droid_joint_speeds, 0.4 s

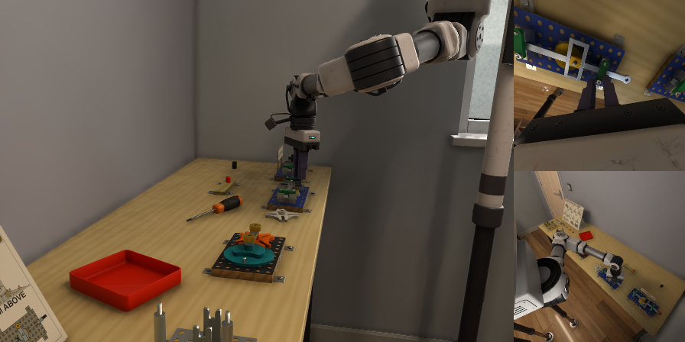R joints -80 81 110 130 110 81 -103, 574 82 57, 0 1 -100, 76 -65 -1, 15. Torso joints 620. Base. Camera 108 1233 350, 45 -87 -23, -89 -46 3

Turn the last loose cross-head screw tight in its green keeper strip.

[-0.08, -0.23, -0.10, -0.01, 0.10, 0.22, -1.63, 0.87, 0.001, 0.000, 0.000, 0.000]
